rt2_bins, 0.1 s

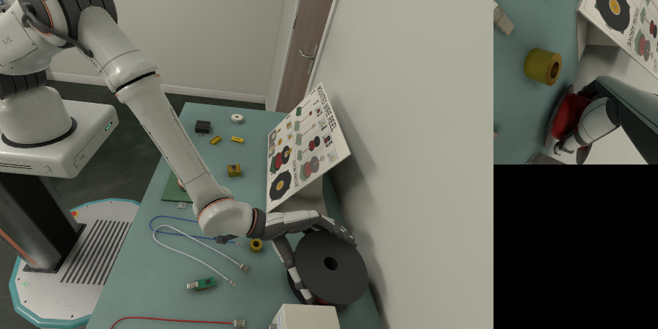R 846 -301 52, 69 -60 -41, 66 75 0, 116, tips 28 -3 179, 30 136 181, 6 131 178, -18 149 172, -40 135 152. Base. Camera 610 -549 574, 6 75 -66, 99 2 11

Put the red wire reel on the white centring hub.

0 128 128 131 128 128 128 67 128 128 128 128 128 128 128 128 128 128 128 128 128 128 128 128 128 128
